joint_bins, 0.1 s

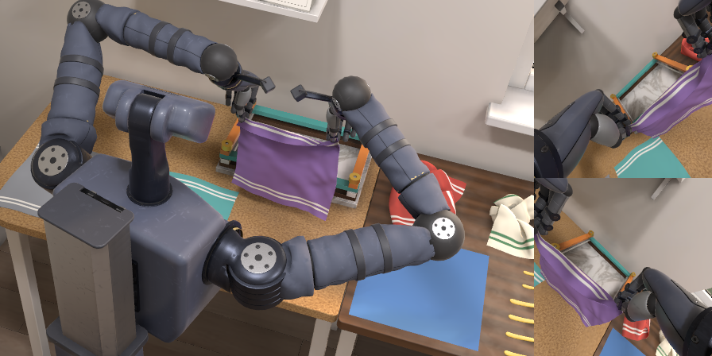R joints 101 49 -71 113 -96 84 -140, 505 -145 1042, 0 0 -100, 91 42 0, 0, tips 15 44 122, 22 47 125, 5 49 126, -13 47 122, -28 49 109. L joints 121 29 -89 117 85 -93 92, 453 51 1042, 0 0 -100, -100 -8 0, 0, tips 16 -34 124, 20 -47 125, 3 -45 125, -12 -47 122, -28 -49 109. Torso joints 564. Base. Camera -729 -630 2144, 65 33 -69, 52 -85 8

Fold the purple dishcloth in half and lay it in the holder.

128 128 128 128 128 128 128 0 128 128 128 128 128 128 128 128 128 128 128 128 128 128 128 128 128 128 128 128 128 128 0 128 128 128 128 128 128 128 128 128 128 128 128 128 128 128 128 128 128 128
